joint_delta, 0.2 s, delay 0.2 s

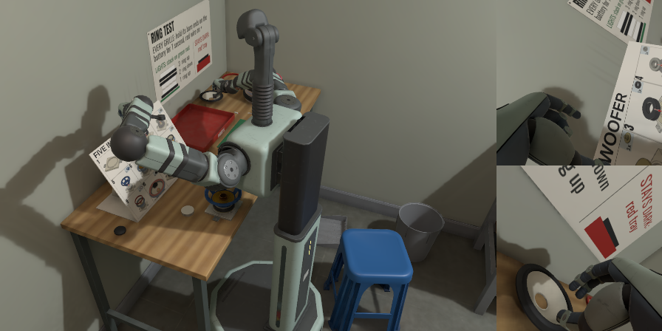R joints 99 49 27 52 2 18 -35, 666 -597 68, 43 -25 -87, 74 -45 50, 26, tips 13 20 104, 20 59 105, 5 58 105, -8 34 55. L joints 147 47 54 123 38 13 -46, 528 132 308, 42 -8 -91, -79 47 -40, 45, tips 13 0 104, 13 -78 105, 5 -37 63, -8 -34 55. Torso joints 690. Base. Camera -498 993 1089, 41 -68 -61, -85 -52 1

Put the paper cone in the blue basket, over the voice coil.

R441475510463492510526501t500500500i500500500m500500500r500500500 L500500500500500500500499t500500501i500500500m500500500r500500500 B500500500
